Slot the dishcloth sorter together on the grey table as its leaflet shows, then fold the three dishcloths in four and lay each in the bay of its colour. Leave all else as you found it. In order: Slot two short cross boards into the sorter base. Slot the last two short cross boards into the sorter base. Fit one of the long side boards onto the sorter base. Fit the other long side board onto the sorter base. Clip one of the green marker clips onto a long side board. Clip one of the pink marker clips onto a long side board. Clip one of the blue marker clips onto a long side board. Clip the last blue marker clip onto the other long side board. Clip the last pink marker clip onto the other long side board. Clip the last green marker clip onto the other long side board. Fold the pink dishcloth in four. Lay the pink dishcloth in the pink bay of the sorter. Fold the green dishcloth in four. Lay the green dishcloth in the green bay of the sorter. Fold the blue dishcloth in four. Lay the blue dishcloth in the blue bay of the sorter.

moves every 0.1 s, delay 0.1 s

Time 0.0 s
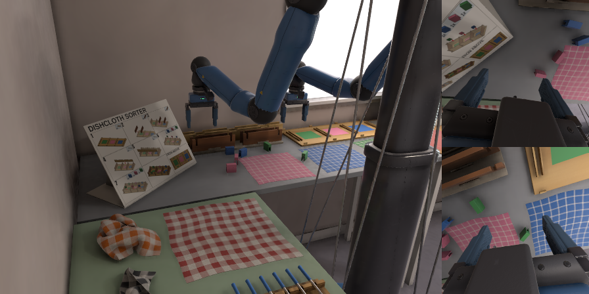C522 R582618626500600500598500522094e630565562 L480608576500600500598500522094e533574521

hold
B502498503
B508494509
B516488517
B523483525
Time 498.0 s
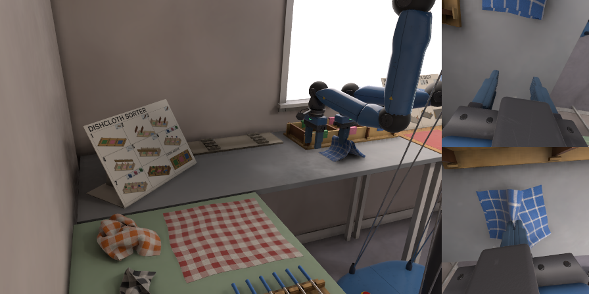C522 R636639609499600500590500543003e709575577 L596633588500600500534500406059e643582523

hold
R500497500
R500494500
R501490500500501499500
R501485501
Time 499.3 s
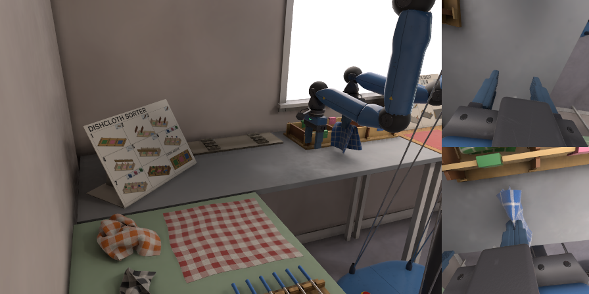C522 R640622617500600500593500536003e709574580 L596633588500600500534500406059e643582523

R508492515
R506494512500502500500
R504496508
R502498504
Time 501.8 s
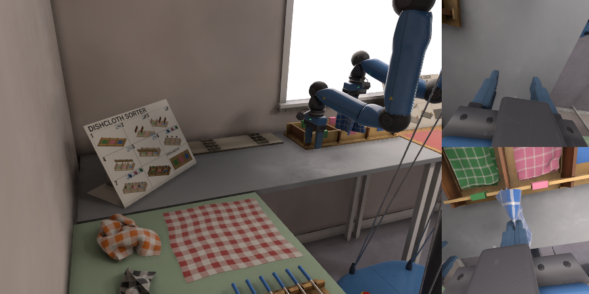C522 R650608637499600504595500532003e711573588 L596633588500600500534500406059e643582523

R511495528498500499500
R512496528499501499500
R511496528499501499500
R510496528498501499500
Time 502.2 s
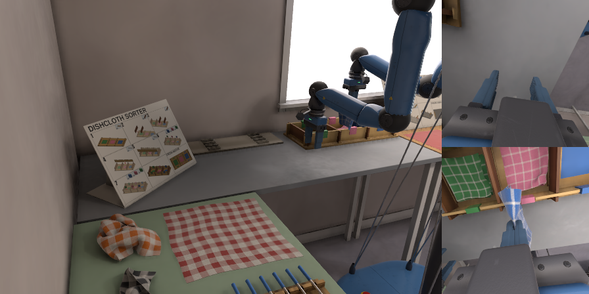C522 R656606649500600501595500532003e710570595 L596633588500600500534500406059e643582523

R509498529
R508500530
R507501530
R507502530
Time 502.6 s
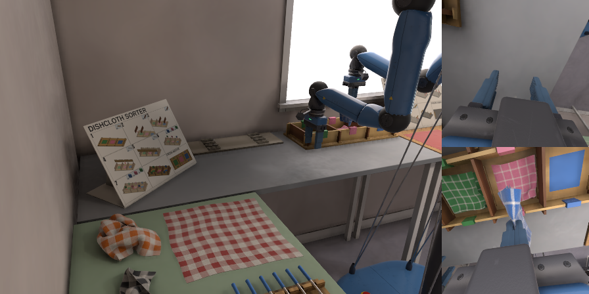C522 R659606662501600499595500531003e709565603 L596633588500600500534500406059e643582523

R506503528
R506506525
R504513518
R503519511
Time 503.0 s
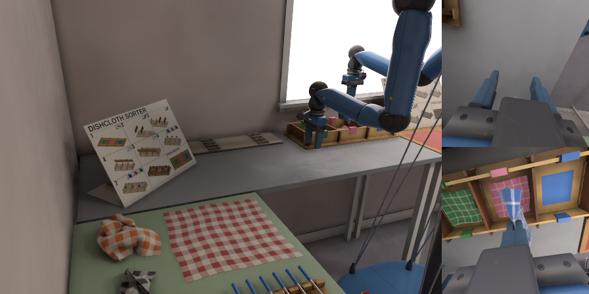C522 R662609674501600499595500531003e708561610 L596633588500600500534500406059e643582523

R502520505
R501518501
R501513500
R501507500
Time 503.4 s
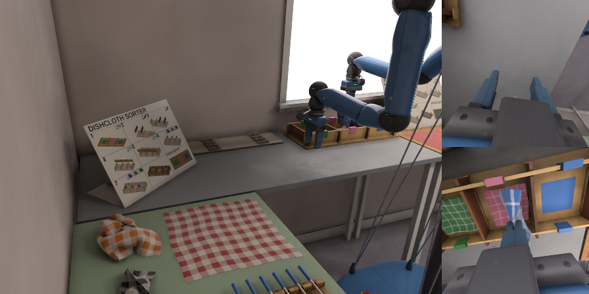C522 R663617676501600500595499531003e708561610 L596633588500600500534500406059e643582523

R500503500
hold
hold
hold
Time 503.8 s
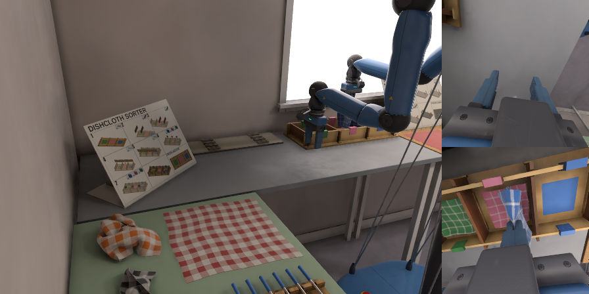C522 R663618676501600500595499531003e708561610 L596633588500600500534500406059e643582523

hold
hold
R502500500
R504500501
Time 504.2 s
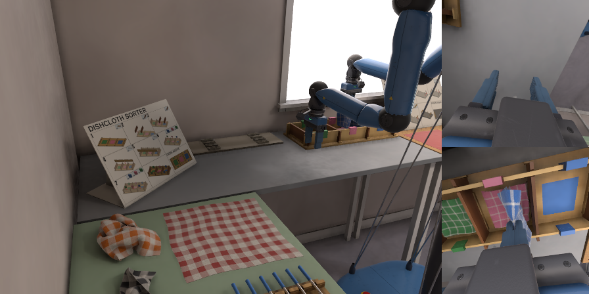C522 R663618676501600500595499531003e709561610 L596633588500600500534500406059e643582523

R507501502
R510502503
R513503504
R515503504
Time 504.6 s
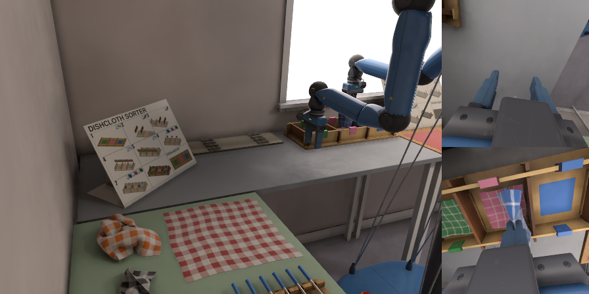C522 R667619677501600500595500531003e711562610 L596633588500600500534500406059e643582523

R515504505
R514504505
R514505504
R514506504
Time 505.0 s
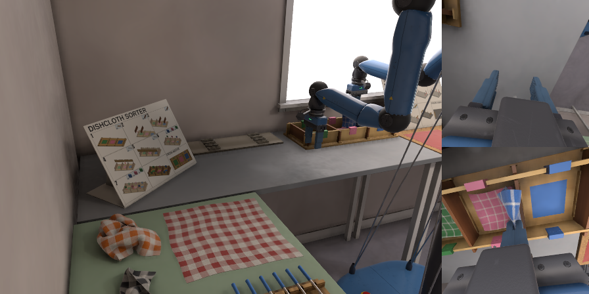C522 R674621679501600500595500531003e714563610 L596633588500600500534500406059e643582523

R513507504
R513508504
R513508504
R513508503
